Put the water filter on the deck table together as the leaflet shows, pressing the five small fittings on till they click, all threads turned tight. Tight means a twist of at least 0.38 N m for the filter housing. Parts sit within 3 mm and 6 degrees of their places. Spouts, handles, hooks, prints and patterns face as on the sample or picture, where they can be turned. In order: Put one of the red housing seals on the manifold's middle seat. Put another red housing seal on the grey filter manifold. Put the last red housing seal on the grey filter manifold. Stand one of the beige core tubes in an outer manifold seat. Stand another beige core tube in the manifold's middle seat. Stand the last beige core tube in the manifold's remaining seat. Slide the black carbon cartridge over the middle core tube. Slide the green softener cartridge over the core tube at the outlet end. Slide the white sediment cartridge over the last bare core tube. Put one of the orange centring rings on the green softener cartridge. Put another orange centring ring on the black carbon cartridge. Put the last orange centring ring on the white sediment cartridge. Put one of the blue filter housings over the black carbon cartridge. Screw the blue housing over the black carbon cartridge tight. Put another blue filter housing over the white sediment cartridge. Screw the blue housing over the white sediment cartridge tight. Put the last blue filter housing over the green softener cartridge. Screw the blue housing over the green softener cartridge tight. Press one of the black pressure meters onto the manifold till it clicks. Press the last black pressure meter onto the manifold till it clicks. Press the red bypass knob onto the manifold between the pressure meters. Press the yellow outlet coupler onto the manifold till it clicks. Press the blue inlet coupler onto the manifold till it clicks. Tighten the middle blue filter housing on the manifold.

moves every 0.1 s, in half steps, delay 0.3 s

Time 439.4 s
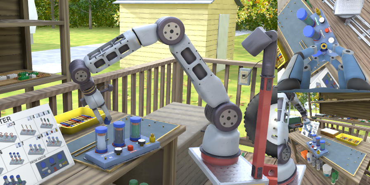C514 R465613589533586538536526410009t518488646i518513647m482506645r482496645e529519578

R503506463499432477500i502479490
R502536467499442481500i502479490
R501566475498454485500i502479490
R500586485499474491500i502479490
R502586494t500511496i502479490
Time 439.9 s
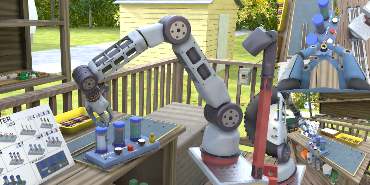C514 R465614579520582553587510451009t518488646i518513647m482506645r482496645e533518570

R500566500500498500500i502479490
R500540500i502479490
R500520500i502479490
R500508500i502479490
R500502500i502479490
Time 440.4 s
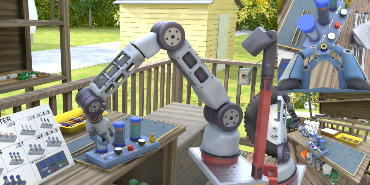C514 R465634576514581557596503471009t518488646i518513647m482506645r482496645e527523566

Ri502479490
Ri502479490
Ri502479490
Ri502479490
Ri502479490
Ri502479490
Ri502479490
R500502500i502479490
R500516500i502479490
R499532502i502479490
R499542502i502479490
R502542501i502479490
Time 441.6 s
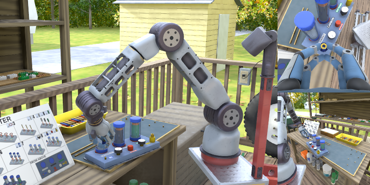C514 R465635576514581556596503471009t518488646i518513647m482506645r482496645e525524565

R500534500i502479490
R500526500i502479490
Ri502479490
R500504500i502479490
R500500500i502479490
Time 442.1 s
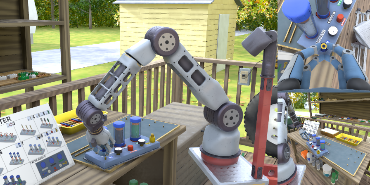C514 R465645576514581556596503471009t518488646i518513647m482506645r482496645e521529564

Ri502479490
Ri502479490
Ri502479490
R500502500498500499500i502479490
R499502502497500497500i502479490
R499502502497500497500i502479490
R498502501496500499500i502479490
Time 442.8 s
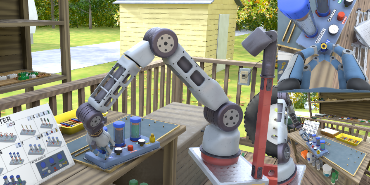C514 R465647576514581556596503471009t518488646i518513647m482506645r482496645e520529563

R499504502496500499500i502479490
R500506500i502479490
R500510500i502479490
R500514500i502479490
R500500500i502479490
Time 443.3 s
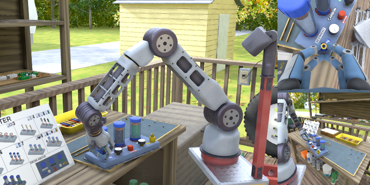C514 R465647576516583554596500471009t518488646i518513647m482506645r482496645e520529564

Ri502479490
Ri502479489
Ri502479490
Ri502479490
Ri502479490
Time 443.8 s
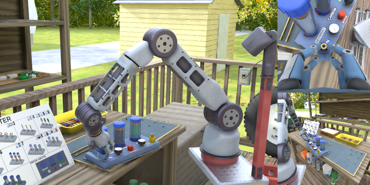C514 R465647576516583554596500471010t518488646i518513647m482506645r482496645e520530564

Ri502479490
R502500499i502479490
R505498497i502479490
R505496497i502479490
R502498499i502479490
R500502500i502479490
R500508500i502479490
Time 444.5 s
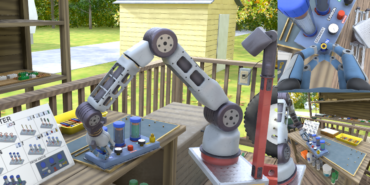C514 R465647576516583554596500471010t518488647i518513647m482506645r482496645e520529564

R500510500i502479490
R500510500t500511495i502479490
R500508500i502479490
R500508500i502479490
R500506500i502479490
